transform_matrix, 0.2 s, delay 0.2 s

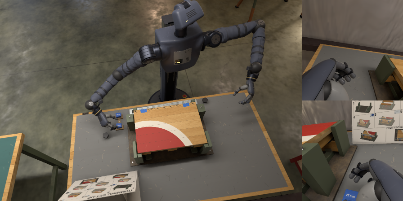R 312 -556 85, 11 71 -69, 99 -15 0, 48, tips 15 15 124, 23 79 125, 6 78 125, -10 40 66, -21 39 60. L 460 272 252, 8 -74 -67, -99 -11 1, 50, tips 15 -14 124, 21 -79 125, 4 -79 125, -13 -80 121, -28 -82 110. Base. Camera 935 -406 1339, -50 10 -86, 27 96 -5
right matrix: 0.104 0.989 0.108 0.312 0.686 -0.150 0.712 -0.556 0.720 0.001 -0.694 0.085; gripper: 0.048; thumb: 0.015 0.015 0.124; index: 0.023 0.079 0.125; middle: 0.006 0.078 0.125; ring: -0.010 0.040 0.066; little: -0.021 0.039 0.060
left matrix: 0.075 -0.994 0.075 0.460 -0.663 -0.106 -0.741 0.272 0.744 0.006 -0.668 0.252; gripper: 0.050; thumb: 0.015 -0.014 0.124; index: 0.021 -0.079 0.125; middle: 0.004 -0.079 0.125; ring: -0.013 -0.080 0.121; little: -0.028 -0.082 0.110
base: 0.000 0.000 0.000

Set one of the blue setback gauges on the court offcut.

right matrix: 0.096 0.990 0.099 0.314 0.687 -0.138 0.713 -0.551 0.720 0.000 -0.694 0.058; thumb: 0.015 0.016 0.124; index: 0.023 0.078 0.125
left matrix: 0.076 -0.994 0.075 0.460 -0.663 -0.106 -0.741 0.272 0.745 0.007 -0.668 0.252; thumb: 0.015 -0.015 0.124; index: 0.021 -0.080 0.125; ring: -0.012 -0.081 0.121; little: -0.028 -0.081 0.110
base: 0.000 0.000 0.001
